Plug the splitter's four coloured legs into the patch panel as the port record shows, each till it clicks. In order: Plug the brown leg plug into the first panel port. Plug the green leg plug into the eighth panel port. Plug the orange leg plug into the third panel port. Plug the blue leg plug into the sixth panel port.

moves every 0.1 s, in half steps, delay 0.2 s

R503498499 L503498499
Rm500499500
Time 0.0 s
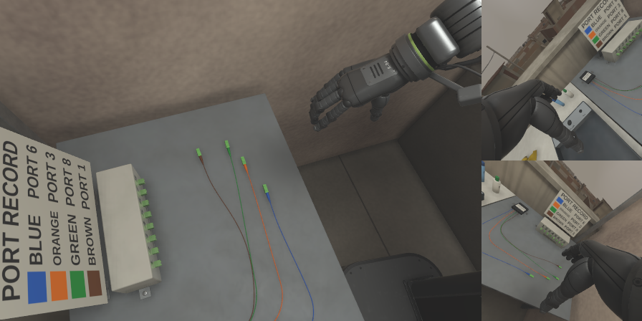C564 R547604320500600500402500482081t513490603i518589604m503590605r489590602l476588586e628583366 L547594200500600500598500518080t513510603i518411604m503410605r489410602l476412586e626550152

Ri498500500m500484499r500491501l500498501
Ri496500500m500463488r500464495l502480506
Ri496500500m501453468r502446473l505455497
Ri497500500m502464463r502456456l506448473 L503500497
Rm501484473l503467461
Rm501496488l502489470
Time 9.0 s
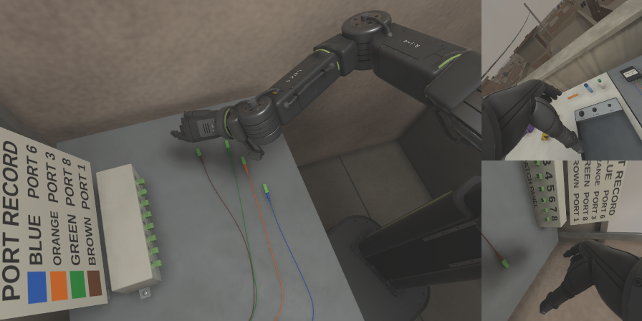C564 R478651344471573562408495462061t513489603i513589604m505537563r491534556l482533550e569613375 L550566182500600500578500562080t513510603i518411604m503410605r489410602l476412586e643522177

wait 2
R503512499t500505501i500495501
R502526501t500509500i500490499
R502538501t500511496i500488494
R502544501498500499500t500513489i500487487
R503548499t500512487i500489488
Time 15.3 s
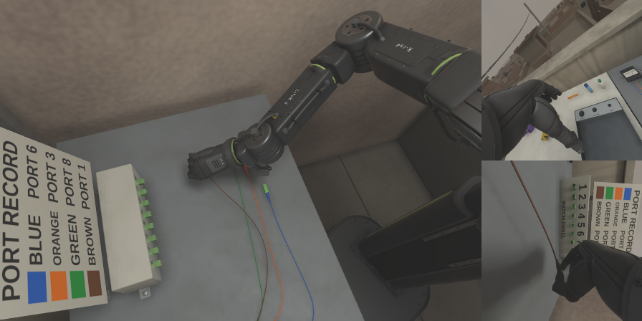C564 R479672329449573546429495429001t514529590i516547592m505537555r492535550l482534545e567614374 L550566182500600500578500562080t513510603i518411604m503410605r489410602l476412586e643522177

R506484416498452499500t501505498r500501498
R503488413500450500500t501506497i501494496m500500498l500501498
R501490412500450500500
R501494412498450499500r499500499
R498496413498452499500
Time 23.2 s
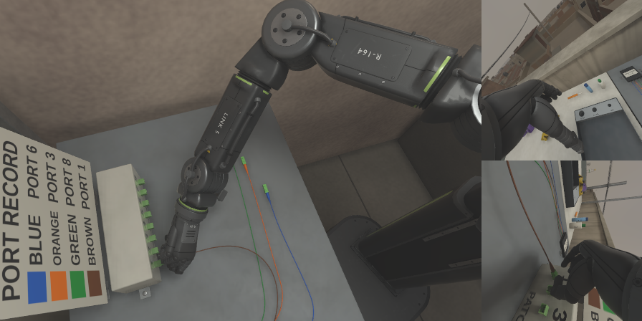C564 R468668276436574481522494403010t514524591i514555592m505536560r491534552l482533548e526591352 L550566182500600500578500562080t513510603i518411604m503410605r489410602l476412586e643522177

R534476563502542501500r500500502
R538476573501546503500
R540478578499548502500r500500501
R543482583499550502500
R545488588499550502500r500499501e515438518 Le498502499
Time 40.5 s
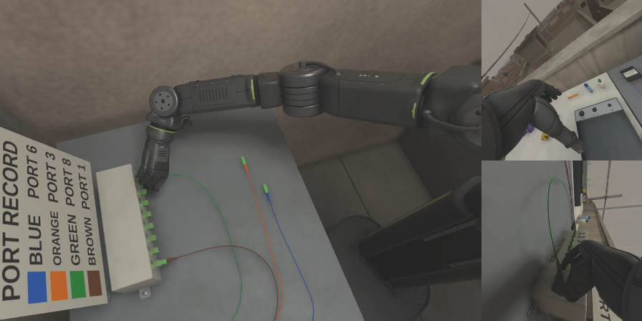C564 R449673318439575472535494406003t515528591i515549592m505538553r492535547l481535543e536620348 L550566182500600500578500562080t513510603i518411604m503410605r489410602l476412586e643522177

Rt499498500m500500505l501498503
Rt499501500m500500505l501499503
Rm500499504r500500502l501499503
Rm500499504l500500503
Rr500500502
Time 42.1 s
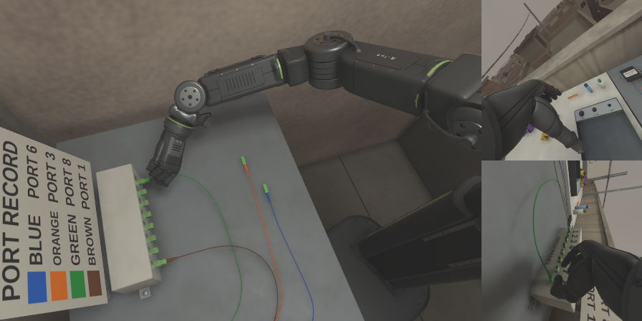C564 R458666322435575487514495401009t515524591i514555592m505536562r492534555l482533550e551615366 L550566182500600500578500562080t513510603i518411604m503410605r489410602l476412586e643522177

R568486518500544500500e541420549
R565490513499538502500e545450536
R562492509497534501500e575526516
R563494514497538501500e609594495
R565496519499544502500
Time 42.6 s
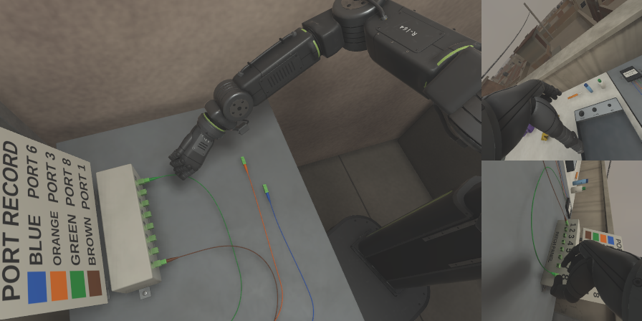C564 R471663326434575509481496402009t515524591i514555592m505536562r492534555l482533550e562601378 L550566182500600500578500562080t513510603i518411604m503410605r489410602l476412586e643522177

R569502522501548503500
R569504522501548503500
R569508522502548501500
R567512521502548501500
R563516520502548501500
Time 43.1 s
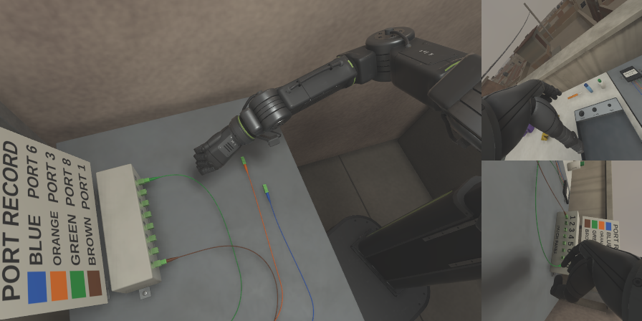C564 R485663330439574528453494412009t515524591i514555592m505536562r492534555l482533550e587623373 L550566182500600500578500562080t513510603i518411604m503410605r489410602l476412586e643522177

R561520520502548501500
R555524518502548501500e567558410
R551528517500548500500e555544419
R544530514500548500500e542536427
R538534512502546501500e530532434
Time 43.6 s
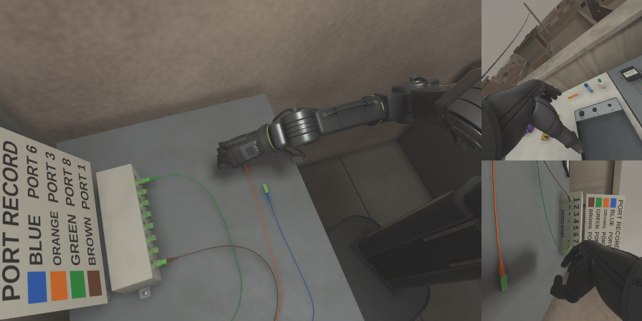C564 R498667335452574548426495433009t515524591i514555592m505536562r492534555l482533550e605639355 L550566181500600500578500563080t513510603i518411604m503410605r489410602l476412586e642522177

R530534510502544501500e518528443
R523534505502540501500e508522454
R518534504502530501500e501512477
R511534504500518500500e497502497
R508526502500508500500e496498505
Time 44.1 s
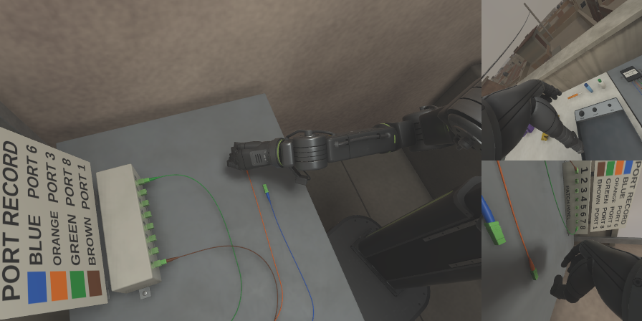C564 R506674338470573561408495461009t515524591i514555592m505536562r492534555l482533550e611646342 L550566181500600500578500562080t513510603i518411604m503410605r489410602l476412586e643522177

R504514501e498498506
Re497498503
hold
hold
hold
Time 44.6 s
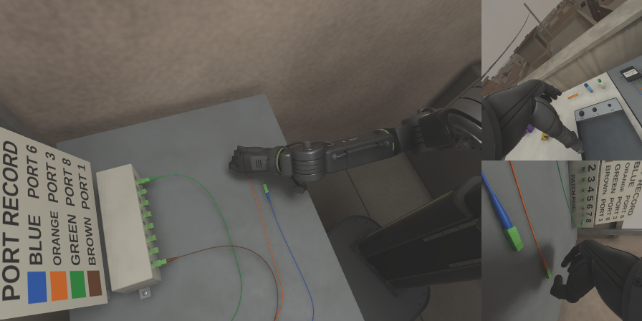C564 R508679338475573564405495469009t515524591i514555592m505536562r492534555l482533550e611646342 L550566181500600500578500562080t513510603i518411604m503410605r489410602l476412586e643522177

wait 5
R501500503
hold
hold
hold
R502510501500502500500e496502501
R502518501500504500500e495502503
R502526501e494500504
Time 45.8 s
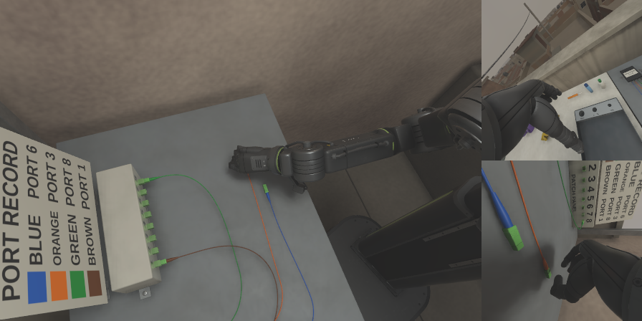C564 R507679339475573563405495469009t515524591i514555592m505536562r492534555l482533550e611646342 L550566181500600500578500562080t513510603i518411604m503410605r489410602l476412586e643522177

R502528501e493498508
R502526501e494496513
R502520501e493494515
R502512501e494496511
Ri500499499e496498505
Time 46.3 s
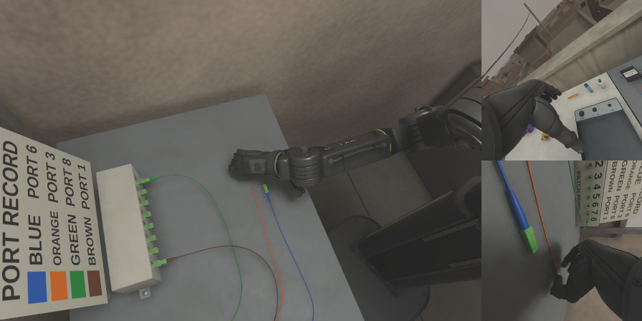C564 R507684339476573564405495470009t515524591i514555592m505536562r492534555l482533550e610646343 L550566181500600500578500562080t513510603i518411604m503410605r489410602l476412586e643522177

hold
hold
Rt502502500i500497500
Rt502504500i501495500
hold
Ri500495500
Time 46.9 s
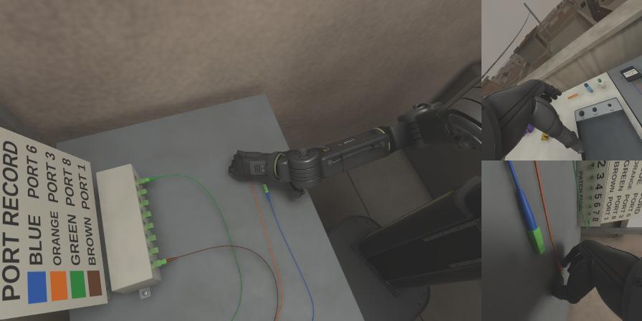C564 R508685339476573564405495470008t513525590i515554591m505536562r492534555l482533550e609645344 L550566181500600500578500562080t513510603i518411604m503410605r489410602l476412586e643522177

Ri500495500
Ri501495500
Rt501502500i501495500
Rt501503500i501495500
Rt501500500i500499499
Rt501502499i501497498m500500499r500500499
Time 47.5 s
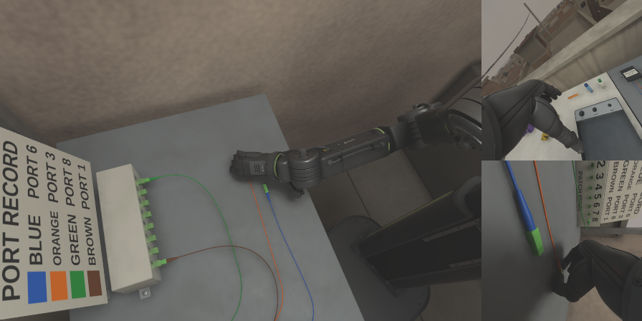C564 R507685338476573564405495470002t514528590i515549592m505536562r492534555l482533550e609645344 L550566181500600500578500562080t513510603i518411604m503410605r489410602l476412586e643522177

Rt501505497i501494496m500500497r500500497l501500498
Ri501493497
R504502501t501505498m500500497
R501484498m500500497r500500498l501500498e493492517
R499468496500498500500t501506498i501493497r500500498e489488528
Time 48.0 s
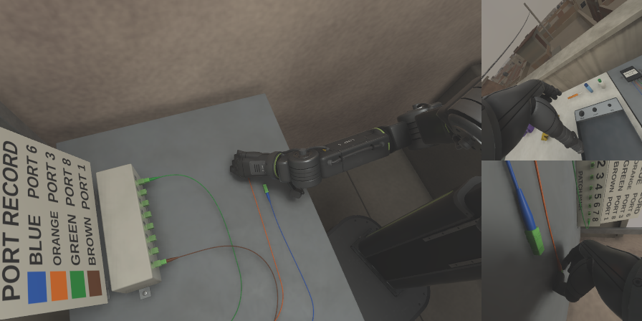C564 R507685338476573564405495470000t514530589i515548591m506536560r492534553l482533548e609645344 L550566181500600500578500562080t513510603i518411604m503410605r489410602l476412586e643522177

R495456490500486500500t501505498i501494497m500500497r500500498l500500498e487478542
R492458485500472500500t501503499i501496499r500500498l500500498
R488460477500462500500t500502499i500497499m500500498
R486464470500456500500m500501499r499501499l500501499
R482468465500454500500
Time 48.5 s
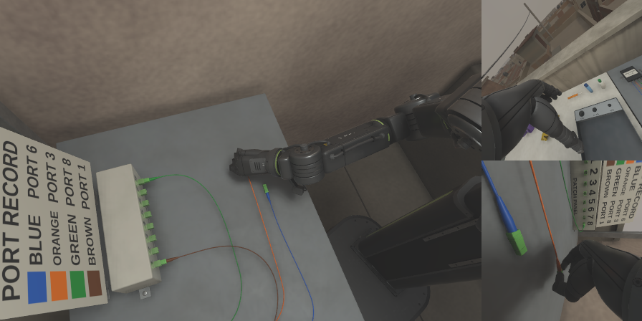C564 R506679337472573562407495464000t514529590i515547592m506537556r492534550l483533546e607642351 L550566181500600500578500562080t513510603i518411604m503410605r489410602l476412586e643522177

R479472460500454500500t501503499i501497498
R474474456500454500500t501504499i501496498l500501500
R472476451500454500500t501503499i501497498r500501499
R470480448498452499500t500504498i500496498
R469484446498452499500t500503498i500497498
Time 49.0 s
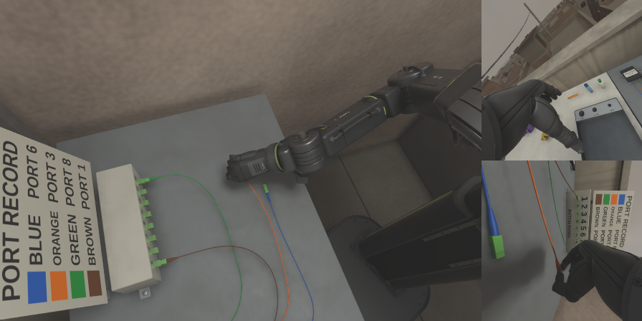C564 R501673329453573550423495436001t515529590i516547592m506537555r491535549l482534545e601633364 L550566181500600500578500562080t513510603i518411604m503410605r489410602l476412586e643522177

R465486445498452499500t500504498
R461488444499454502500i501496497m500500499l500500499
R460490443499454502500t501505498i501495497r500500499
R458492442500454500500t501506498i501494497m500500498
R458496442500452500500t501507497r500501499
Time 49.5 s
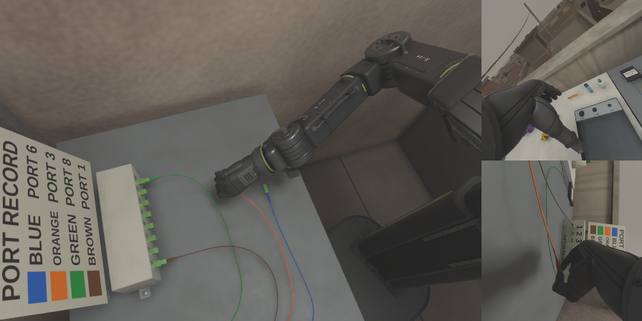C564 R493670317439573531450495414001t514529590i515547591m506538555r491536549l482535544e584622373 L550566181500600500578500562080t513510603i518411604m503410605r489410602l476412586e643522177

R458498442498452499500i501493497r500501499l500501499
R457500444498452499500
R457502444498454499500
R457504444498454499500
R458504449500454500500
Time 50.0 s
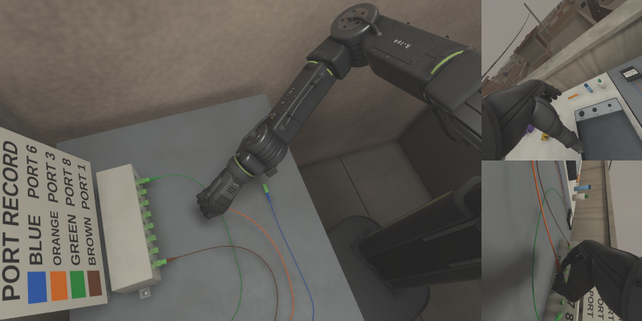C564 R484669304432573509482495402000t514529590i515547592m506537553r492536547l481535543e561609375 L550566182500600500578500562080t513510603i518411604m503410605r489410602l476412586e643522177

R462504461500460500500
R467500479500468500500
R472498489500474500500
R475502492502476501500
R476508484502474501500
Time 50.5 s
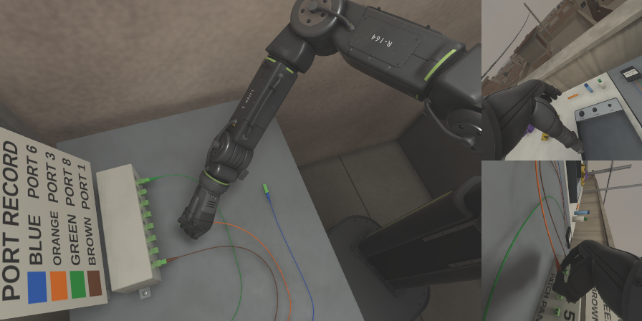C564 R474671292433573487513494401000t514529590i515547592m506537553r492536547l481536543e539595366 L550566181500600500578500563080t513510603i518411604m503410605r489410602l476412586e643522177

R472512476503476499500t500504498i501495497
R466514474503482499500t500503499i501497498m500500501l501499501
R467514477m500500502r500499501
R480508485r500499502l501499502
hold
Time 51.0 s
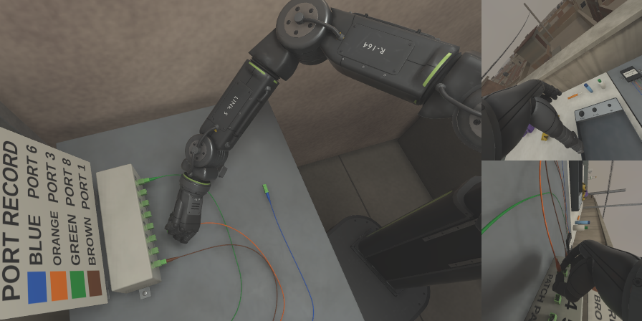C564 R468673289436573476530495405001t514529590i515547592m506537553r492536547l481535543e532596359 L550566182500600500578500562080t513510603i518411604m503410605r489410602l476412586e643522177

hold
hold
hold
hold
hold
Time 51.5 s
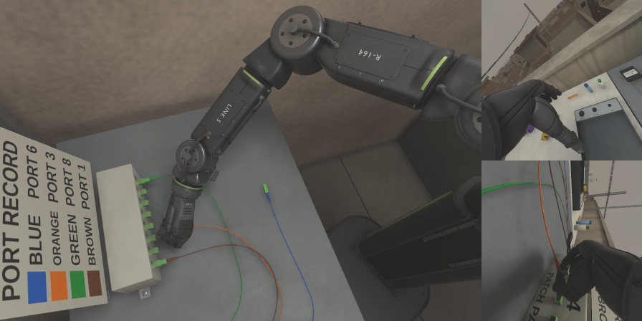C564 R465674287436573475531495405001t514529590i516547592m506537555r492535549l482534545e531598356 L550566182500600500578500562080t513510603i518411604m503410605r489410602l476412586e643522177

hold
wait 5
R500498500499500497500
R498496499499500496500
R494496498499500496500
R493496496499500496500
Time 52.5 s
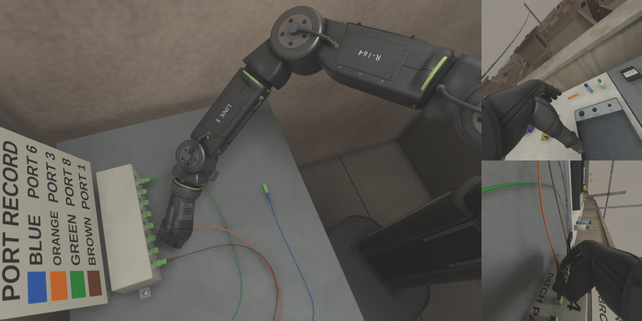C564 R465674287437574475531495405001t514529590i516547592m506538555r492535549l482534545e531598356 L550566182500600500578500562080t513510603i518411604m503410605r489410602l476412586e643522177

R493496496
R493496496
R492496498
R494498498
R497498497
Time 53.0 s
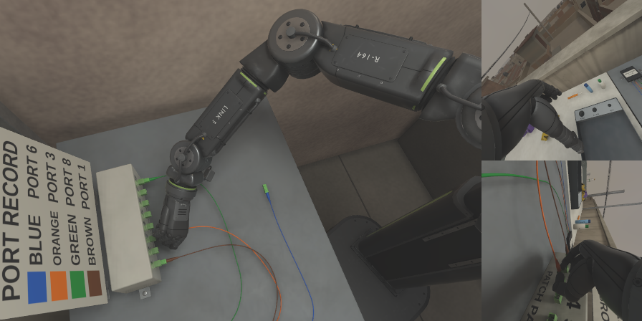C564 R463673286439575475531493405001t514529590i516547592m506538555r492535549l482534545e530598355 L550566182500600500578500562080t513510603i518411604m503410605r489410602l476412586e643522177

R497498497
hold
hold
R500500500i500496498m500500501
Rt501505498m500499500
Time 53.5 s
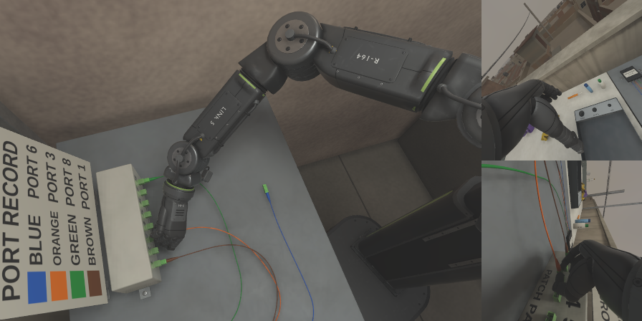C564 R462673286439575475531493405001t514529590i516547592m506538555r492535549l482534545e529599354 L550566182500600500578500562080t513510603i518411604m503410605r489410602l476412586e643522177

Ri501495498m500500499r500500499l500500499
Rt501506497i501494497m500500498r500501498
Rt501507497
Rt501508497i501492496l500501499
R498498499t502516492i503485491m500500501r500500501
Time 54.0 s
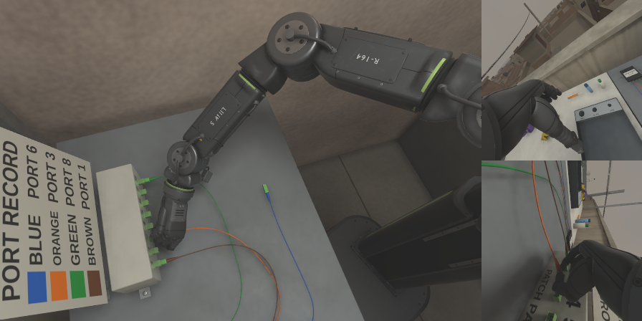C564 R462674285439575475531493405000t515529590i516547592m506537554r492536548l482534544e529599354 L550566182500600500578500562080t513510603i518411604m503410605r489410602l476412586e643522177

R492496498t504524484i506478482
R487496496t504526480i506476478m500501500r499500500
R485498495t505527479i507475477r500500499
R483498494m500500499
R481498494m500500499
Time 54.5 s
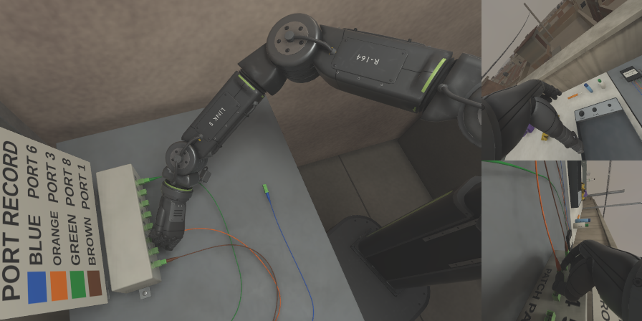C564 R461673285439575475531493405000t515530590i516547592m506538554r491536548l482535543e529599353 L550566182500600500578500562080t513510603i518411604m503410605r489410602l476412586e643522177

R481500494t504526479
R483500494
R483500494
hold
R487500496
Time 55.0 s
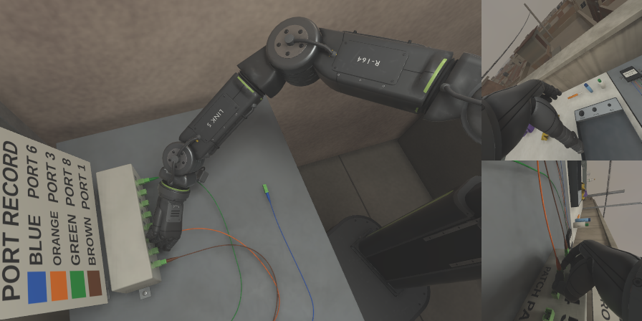C564 R459673285439575475531494405000t516530590i516548592m506538553r492536547l482535543e528600351 L551566182500600500578500562080t513510603i518411604m503410605r489410602l476412586e642522177

R494500498
R501500498
R504500499
R506500500
hold
hold
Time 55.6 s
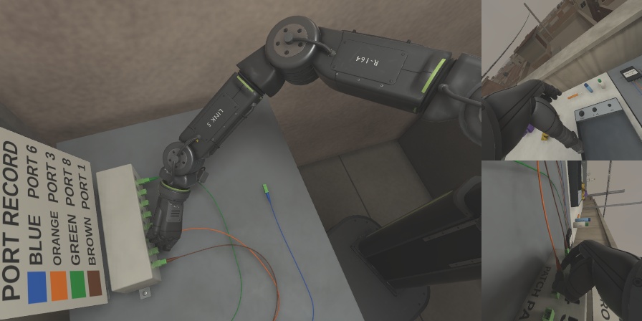C564 R459673285439575475531494405000t516530590i516548592m506538553r492536547l482535543e528600352 L550566182500600500578500563080t513510603i518411604m503410605r489410602l476412586e643522177

hold
hold
R506500500
hold
hold
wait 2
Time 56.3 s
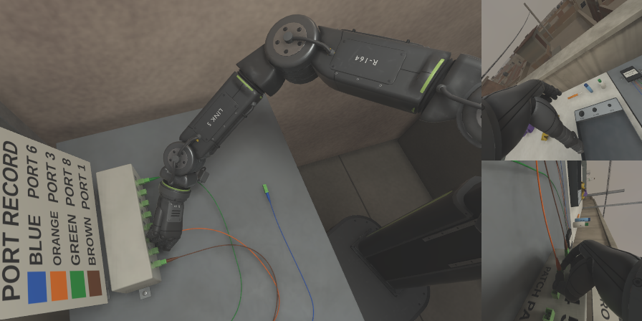C564 R460673285439575475531493405000t515531590i515548592m506538553r492536547l482535543e529600353 L550566181500600500578500562080t513510603i518411604m503410605r489410602l476412586e643522177

Rt502515491i503485490
R504500499t500499500i500499500
Ri500501500
Rt500498500i499502500
Rt501498500i500503500
R504496499t501497500i500503500
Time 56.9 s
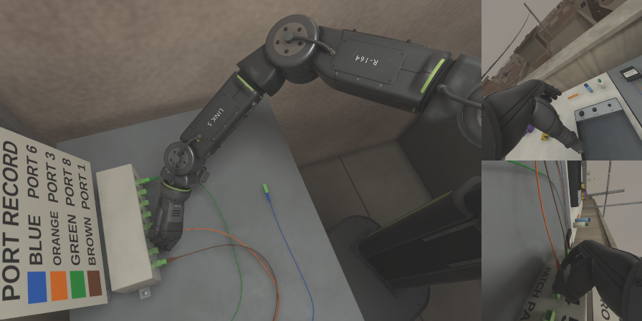C564 R460673285439575475531493405002t515529591i515549592m506538553r492536547l482535543e529600353 L550566182500600500578500562080t513510603i518411604m503410605r489410602l476412586e643522177

R511484504t500495500i499505500m500499503r500500501l500499502
R521472507500502500500i499504499m500500505r500497503
R530466512499510502500m500500505r500498505l501498505
R536468514499522502500m500500505r500499503l500499502
R545470517500532500500t499500500m500499504r500500502
